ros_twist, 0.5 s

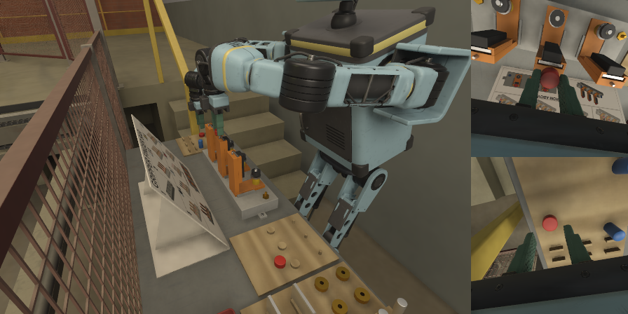R 415 -440 64, 0 0 -100, 0 100 0, 42. L 456 -52 206, -1 1 -100, 1 100 1, 26. Base. Camera 683 643 546, -32 -79 -52, -92 40 -4

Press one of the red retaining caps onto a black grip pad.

right_twist: {linear: {x: 0.000, y: 0.000, z: 0.000}, angular: {x: 0.00, y: 0.00, z: 0.00}}
right_gripper: {position: 0.042}
left_twist: {linear: {x: 0.001, y: -0.002, z: -0.011}, angular: {x: 0.00, y: 0.00, z: 0.00}}
left_gripper: {position: 0.000}
cmd_vel: {linear: {x: 0.000, y: 0.000}, angular: {z: 0.000}}
